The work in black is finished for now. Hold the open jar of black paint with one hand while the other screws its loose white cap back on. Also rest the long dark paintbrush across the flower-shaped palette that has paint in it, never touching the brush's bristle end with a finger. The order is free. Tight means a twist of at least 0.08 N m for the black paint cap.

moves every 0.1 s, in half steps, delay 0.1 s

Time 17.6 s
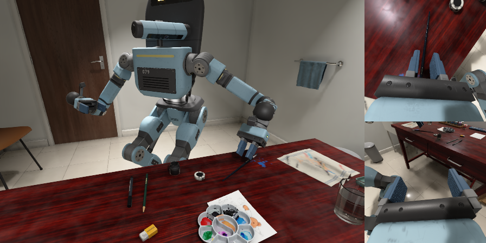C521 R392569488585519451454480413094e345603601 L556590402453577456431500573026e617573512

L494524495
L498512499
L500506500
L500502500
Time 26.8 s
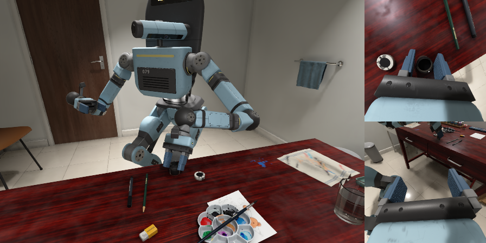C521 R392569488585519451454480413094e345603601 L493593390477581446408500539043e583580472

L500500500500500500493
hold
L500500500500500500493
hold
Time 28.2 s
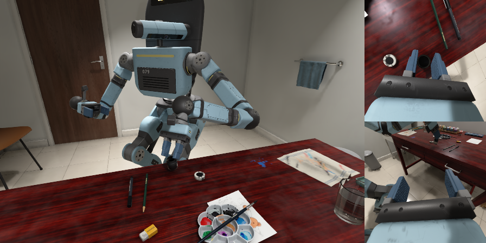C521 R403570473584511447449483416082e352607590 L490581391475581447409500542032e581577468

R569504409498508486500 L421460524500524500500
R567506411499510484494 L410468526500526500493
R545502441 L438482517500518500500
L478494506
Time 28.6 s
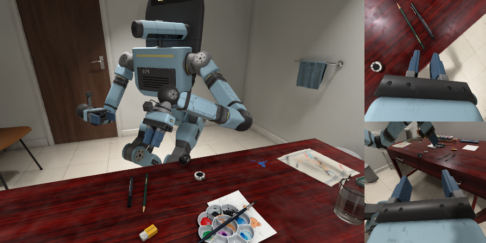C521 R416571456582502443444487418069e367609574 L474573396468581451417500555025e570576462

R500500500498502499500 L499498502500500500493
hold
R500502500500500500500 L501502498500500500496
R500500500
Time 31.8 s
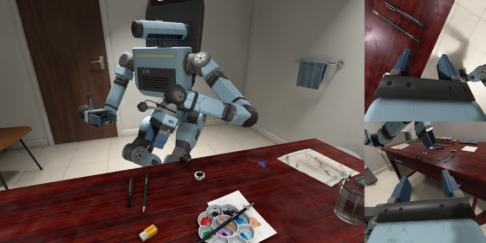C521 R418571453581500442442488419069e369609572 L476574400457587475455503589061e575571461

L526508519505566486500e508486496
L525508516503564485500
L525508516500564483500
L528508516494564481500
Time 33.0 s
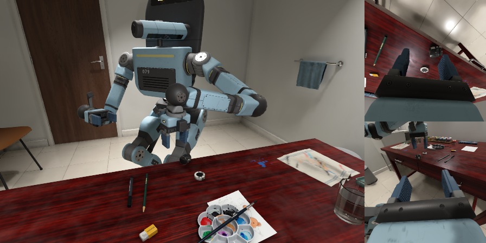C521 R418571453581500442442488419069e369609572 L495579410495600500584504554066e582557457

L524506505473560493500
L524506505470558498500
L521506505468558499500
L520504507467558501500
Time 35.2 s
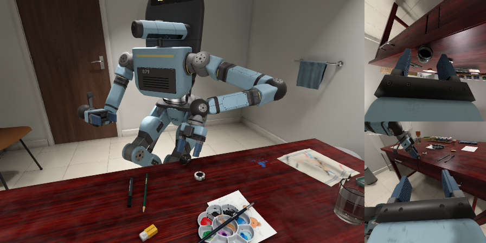C521 R418571453581501442442488419069e369609572 L506594413473586457585500447060e609543474

L499516502
L499508502
L500502500
hold
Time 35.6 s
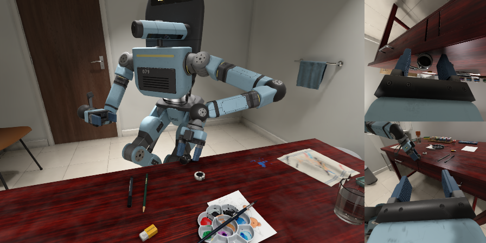C521 R418571453581501442442488419069e369609572 L506597413473586457585500447060e609545474

L500498500500500500493
hold
L500500500500500500493
hold
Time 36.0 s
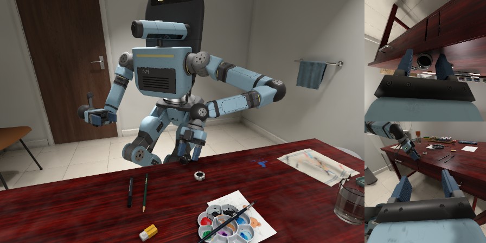C521 R418571453581501442442488419069e369609572 L506597413473586457585500447047e609545474

L500500500500500500493
hold
L500500500500500500493
hold
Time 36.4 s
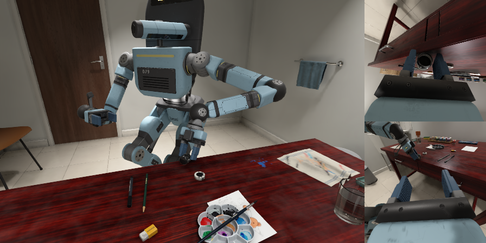C521 R418571453581501442442488419069e369609572 L506597413473586457585500447033e609545474

L500500500500500500493
hold
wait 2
R500500500500500500493 L500492500500500500493
L500480500500498500504
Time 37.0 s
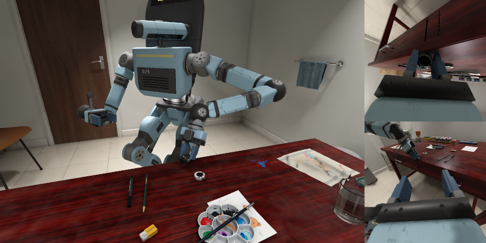C521 R418571453581501442442488419069e369609572 L506597413473586457585500447031e609545474

L498464499
L498452499503498500500
L494444498507490498500
L489444495511482498500
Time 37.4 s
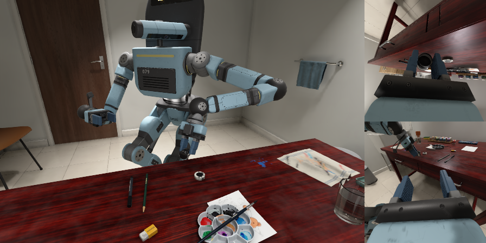C521 R418571453581500442442488419062e369609572 L506590413474587457586500448031e609543474

R500500500500500500497 L481452491518474496500
R500500500 L480464490522464494500
L474472488525458493500
L471476489529456494500
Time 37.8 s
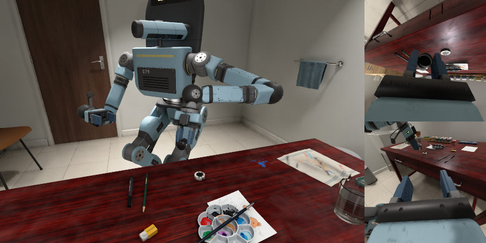C521 R419571453581501442442487419061e369609572 L502579412485592464594503467031e601546467

L471476489529456494500
L471476489529456494500
L468478489530454500500
L467480491529454504500e449492468
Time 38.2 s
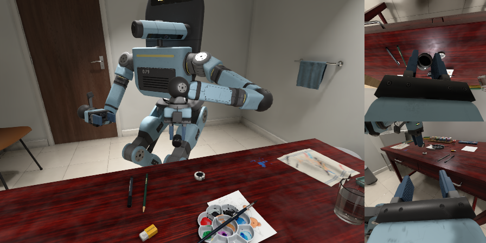C521 R418571453581501442442487419059e369609572 L496574409498599483600502501031e586552457

L467480491527456507500e465468470
L465478490527456510500e470474476
L465478490528454513500e473478480
L464480489528454513500e475486484
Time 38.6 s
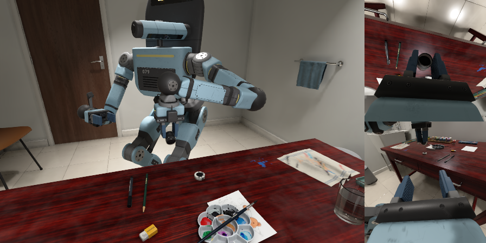C521 R418571453581500442442487419059e369609572 L488569407495600505593503536031e576548450

L465480487525456516500
L462482487523456516500
R500500500 L462482487520456520500
R501500498 L461484486518456523500
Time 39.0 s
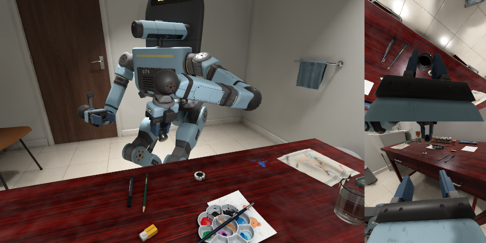C521 R418571453581501442442488419059e369609572 L480564404480596520575502566031e571547448

R505498489498502499500 L462486485517454525500
R514496478500506497500 L463486483516454526500
R525492459499512494500 L463484483514454528500
R535488439496518492500 L461484482512454528500
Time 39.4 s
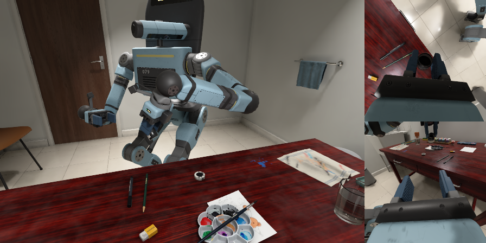C521 R420571451580499440440488421059e371609570 L472561401455587521547503588031e569551448

R544484419495524489500 L463486480509456529500
R551482406495528489500 L463488480506456529500
R557480401495530489500 L463488480502454531500
R559480399495530486500 L464486479498454530500
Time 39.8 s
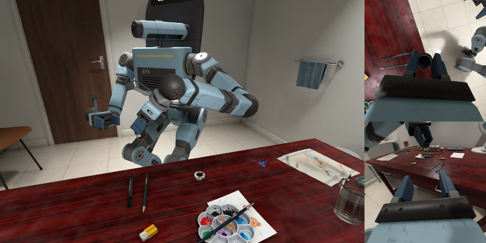C521 R429567434569492428427491432059e383608559 L463558397432573508514502599031e570556450

R556480400495530486500 L466488478496456529500
R553482403497528488500e558458434 L466490478496456529500
R550484415495526489500e530452438 L471490482497462525500
R538488431497522490500e518456449 L476490485498470520500
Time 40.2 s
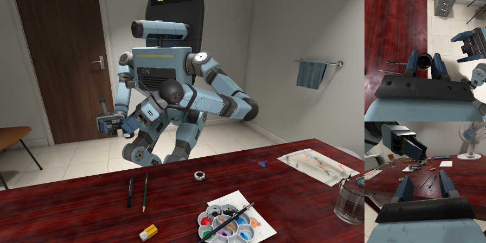C521 R442563412551483415414496449059e400601545 L455555392419556481478503598031e572561453

R525492452499516494500e510466463 L485494489498478516500
R514496471500510497500e505476476 L492496494499486509500
R505498486e503488490 L497498498499494504500
Re502498497
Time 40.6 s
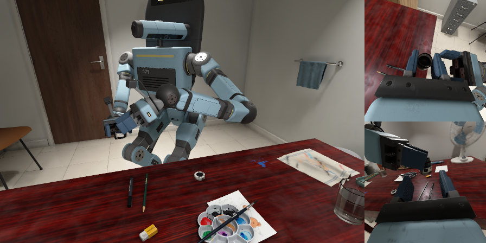C521 R448561401539480410408500460059e402593536 L452554389418546466461500592031e571564455

Re503502500 L500500500
Re502500501
R500500500e500500500
Re500500500
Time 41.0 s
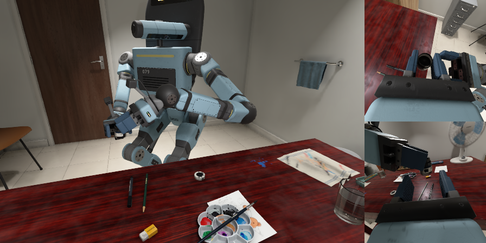C521 R448561400539480410408500461059e403593535 L452554389418545465461500592031e571565455

Re500500500
R501500498
R506498492
R510498483498500499496e446460468
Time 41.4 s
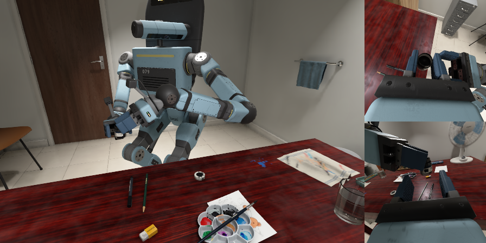C521 R448561400539480410408500461059e402593535 L452554389418545465461500592031e571565455

R517498470498498499500e400414440
R509504460500500500495e413390432
R509504457e467406444
R515500459502500501500e506428455
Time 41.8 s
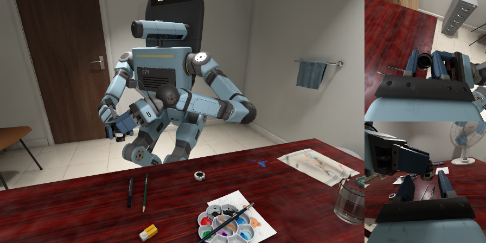C521 R451561394539479410408500460054e388577524 L452554389418545465461500592031e571565455

R515500466
R505500479
R504498491
hold
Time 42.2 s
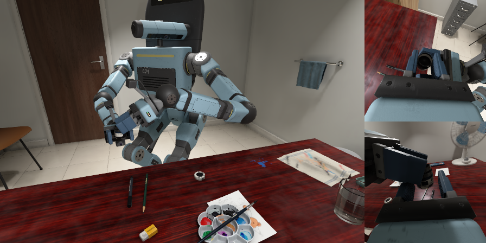C521 R454561387539479410408500460054e389565517 L452554389418545465461500592031e571565455

R500500500 L500500500
R497502500500500500493
hold
R500500500500500500493
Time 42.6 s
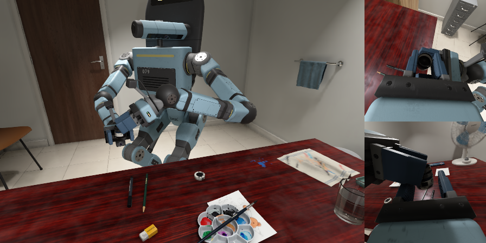C521 R454561386539479410408500460051e390565517 L452554389418545465461500592031e571565455

R500500500500500500493
R500500500500500500493
R500498500500500500493
R500498500500500500493
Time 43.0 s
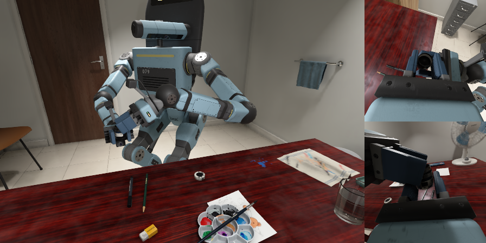C521 R454561386539479410408500460037e390565517 L452554389418545465461500592031e571565455

hold
R500500500500500500493
hold
hold
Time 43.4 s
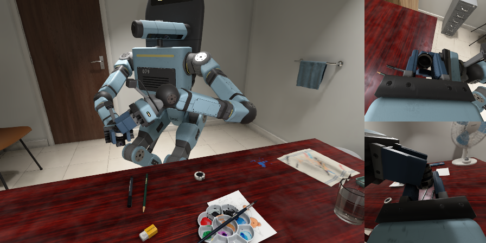C521 R454561386539479410408500460033e390565517 L452554389418545465461500592031e571565455

L500500500500500500519
hold
hold
hold
L500498500
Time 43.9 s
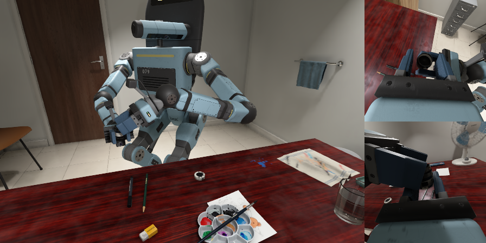C521 R454561386539479410408500460033e390565517 L452554389418545465461500592050e571565455

L500492500
L500480500
L503466500501498498500
L507454500502494497503
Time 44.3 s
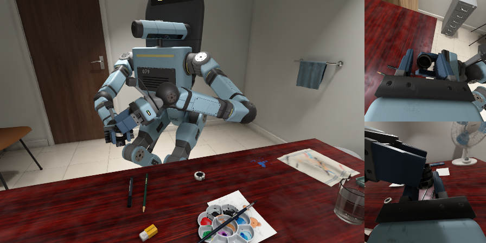C521 R454561386539479410408500460033e390565517 L452552389418545465461500592050e570564454

L518450499506488492500
L532456496509480487506
L550472492514470481500
L563488491518462476500
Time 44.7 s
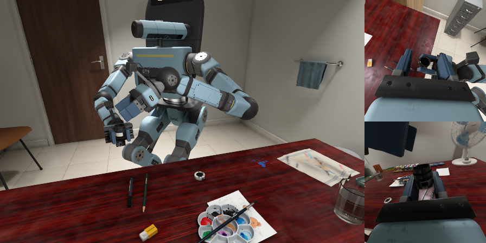C521 R454561387539479410408500460033e390565517 L456542389424551460452499588056e571558452

L575506493523456472500
L581520494528452471500
L582532496530450472500
L581542494530452475500
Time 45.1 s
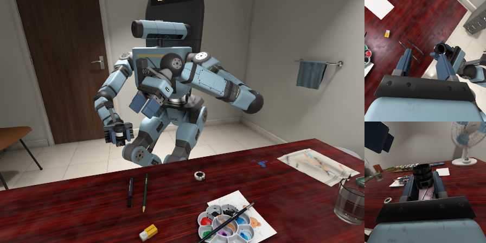C521 R454561387539479410408500460033e390565517 L472542387452572450426497567056e575551451

L580554496533452479500
L577564499535454483500
L572572500534456488500
L566576501533458492500
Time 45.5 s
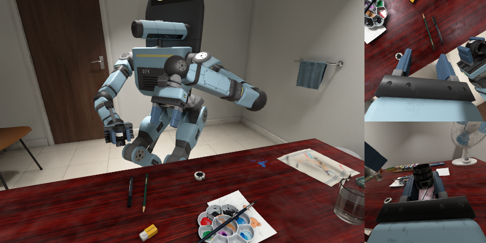C521 R454561387539479410408500460033e390565517 L489553387482589458407498536056e579549452

L563582501532462496500
L559584501531464498500
L556584501530462497500
L553580502528464498500
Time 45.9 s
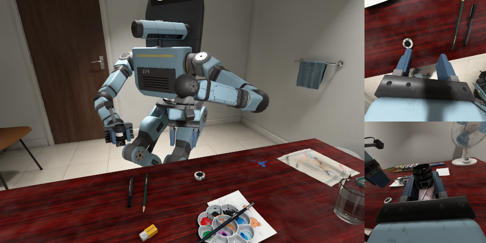C521 R454561387539479410408500460033e390565517 L503571387495597478400496505056e583552455

L548568503526470499500
L538552503518476499500
L523536502513484499500
L514522501508490499500
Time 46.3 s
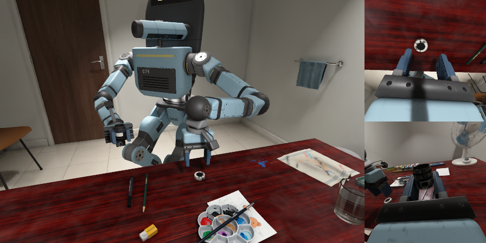C521 R454561386539479410408500460033e390565517 L514586387499600496402499481056e585556458

hold
hold
hold
L500500500
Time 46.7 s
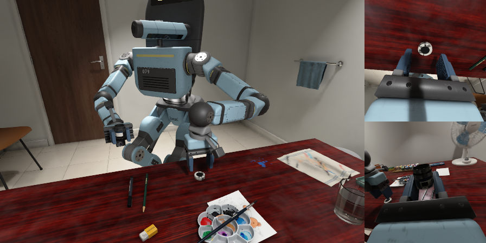C521 R454561386539479410408500460033e390565517 L516589387500600500403500476056e585556458

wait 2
L500500500500500500497
L500506500
L500514500
L500526500500500500495
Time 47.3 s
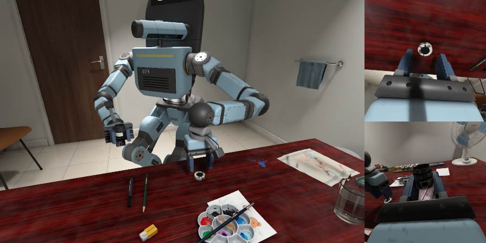C521 R454561387539479410408500460033e390565517 L516590387500600500403500477053e585556458

L500532500
L500534500
L500530500
L500520500
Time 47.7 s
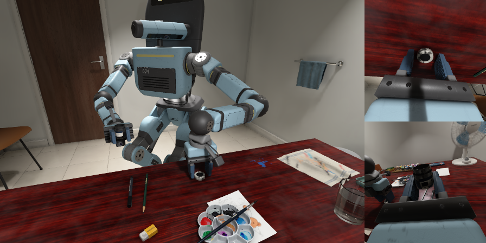C521 R454561386539479410408500460033e390565517 L516597387500600500403500476048e585558459

L500510500
L499504502500500500497
hold
L500500500
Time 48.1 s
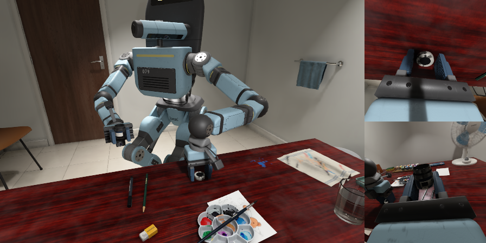C521 R454561387539479410408500460033e390565517 L516599387500600500403500476048e585559460

L500500500500500500493
hold
L500500500500500500493
hold
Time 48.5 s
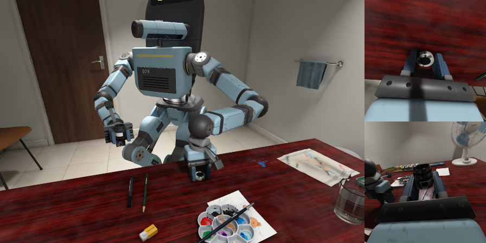C521 R454561386539479410408500460033e390565517 L516599387500600500403500476038e585559460

hold
hold
L500490500500500500493
L497478500500498500504
L493458500500496500500
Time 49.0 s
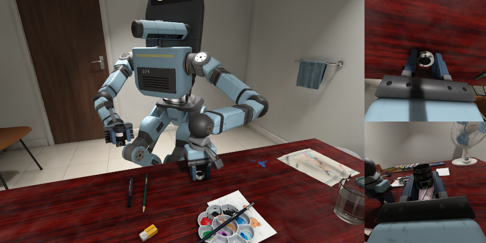C521 R454561386539479410408500460033e390565517 L516598387500600500403500476035e585559460

L490440500500494500500
L487422501500492500500
L484408501500490500500
L483402500500488500500e486466478
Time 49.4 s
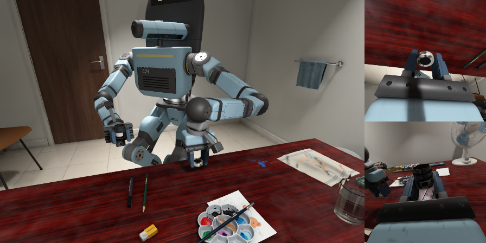C521 R454561386539479410408500460033e390565517 L513583387500600500404500471035e584556457

L482402501500488500500e495444476
L476406502502486501500e494428474
L467412501502480501500e487428473
L453424500503470502500e476434472
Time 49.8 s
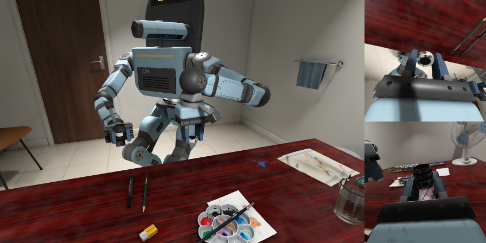C521 R454561387539479410408500460033e390565517 L508562388500600500408500461035e581544452

L439436502503460502500e464442471
L423448504503450502500e454450471
L410460504504442505500e442460470
L404470502504438505500e434470472
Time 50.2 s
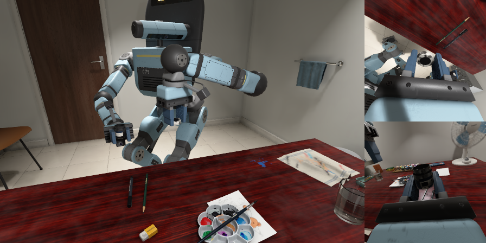C521 R454561387539479410408500460033e390565517 L493549388498600502426500433035e574531445

L402478503504438505500e432478475
L400488504502436507500e429494478
L400496504502436507500
L409504503502442507500
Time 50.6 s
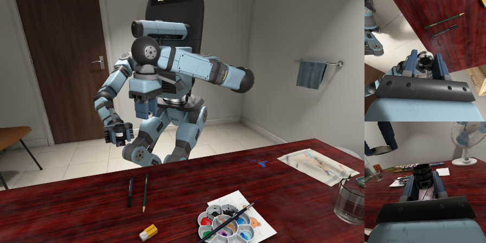C521 R454561386539479410408500460033e390565517 L472544389492600502466499406035e558526440

L419510503501448506500
L439512502499458504500
L456512503500472503500
L477512501500484503500
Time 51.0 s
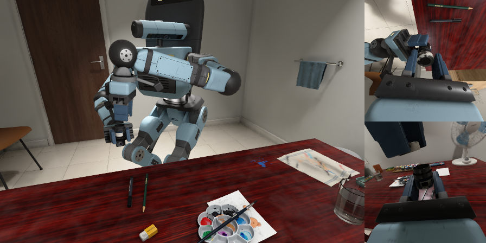C521 R454561386539479410408500460033e390565517 L455546390488599499501500400035e545528438

L490510500
L498504499500498500500
hold
hold
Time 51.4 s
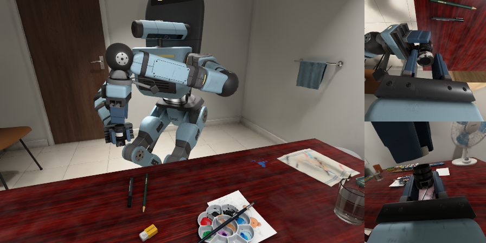C521 R454561386539479410408500460033e390565517 L453548390488599499507500400035e543529437

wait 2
L502508501
L502516501
L500516500
L500512500
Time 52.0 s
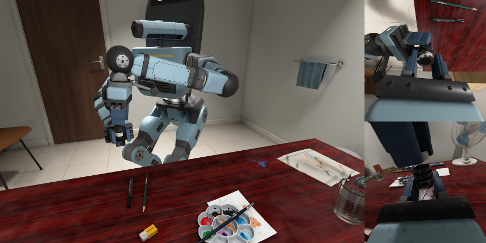C521 R454561387539479410408500460033e390565517 L453550390488599499506500400035e543530437

L499506502
L497502500
L496502499
L496502499
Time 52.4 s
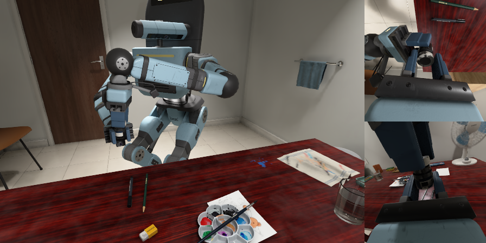C521 R454561386539479410408500460033e390565517 L453551390488599499506500400035e543530437

hold
hold
L500502500
L500504500
L500504500501500496500
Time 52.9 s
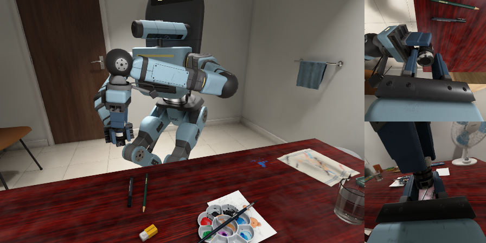C521 R454561387539479410408500460033e390565517 L452552390488599499506500400035e543531437

L500502500500500490500
L500502500499500487500
L502502501499500487500
L503504500501500488500
